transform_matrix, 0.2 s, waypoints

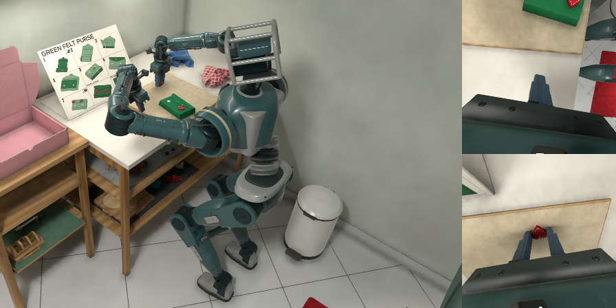R 597 -158 26, 1 0 -100, 11 -99 0, 30. L 438 146 98, -5 -33 -94, -99 15 0, 0. Base. Camera -572 1257 1154, 34 -69 -64, -82 -55 14
right matrix: 0.994 0.111 0.006 0.597 0.111 -0.994 -0.001 -0.158 0.005 0.002 -1.000 0.026; gripper: 0.030
left matrix: -0.138 -0.989 -0.049 0.438 -0.932 0.147 -0.332 0.146 0.335 0.000 -0.942 0.098; gripper: 0.000
base: 0.000 0.000 0.000

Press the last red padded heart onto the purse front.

right matrix: 0.993 0.118 0.011 0.597 0.118 -0.993 -0.002 -0.158 0.011 0.003 -1.000 0.028; gripper: 0.000
left matrix: -0.138 -0.989 -0.049 0.438 -0.931 0.147 -0.335 0.146 0.339 0.000 -0.941 0.098
